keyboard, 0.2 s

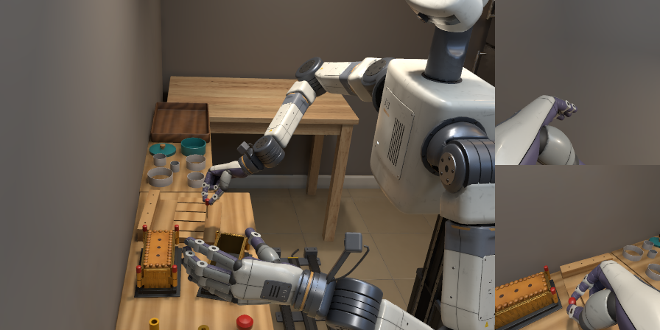R -66 785 1246, -38 80 -46, -79 -2 62, 0, tips 16 36 124, 17 57 125, 6 45 62, -10 42 56, -22 42 51. L -12 479 643, -61 -3 79, 78 19 60, 96, tips 15 12 123, 21 -106 124, 4 -106 125, -13 -107 122, -28 -104 102. Base. Camera 953, 3 47 88, 100 -6 0

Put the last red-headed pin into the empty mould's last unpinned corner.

R> d18 f5 s19 q3 l1
